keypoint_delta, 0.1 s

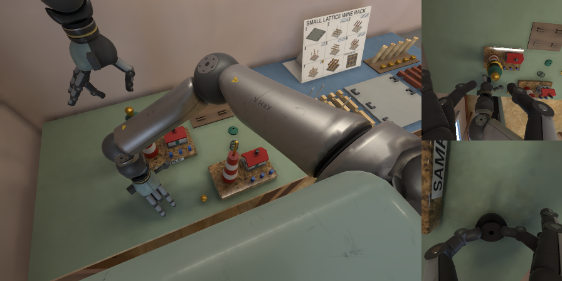R -211 709 226, 2 100 -2, 70 -3 -71, 31, tips 0 -26 128, 23 89 139, 0 23 130, -23 90 139. L -260 366 397, -1 100 0, 93 0 36, 55, tips 0 37 145, 23 -102 129, 0 -36 147, -23 -103 129. Base. Head -21 57. Camera 1531, 0 84 54, 100 0 0

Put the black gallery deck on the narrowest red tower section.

R511470501510499489489500510t500507498i500493504m500492497r500493504 L500500500504500501496500498t500501500i500500500m500500500r500501501 B500500500
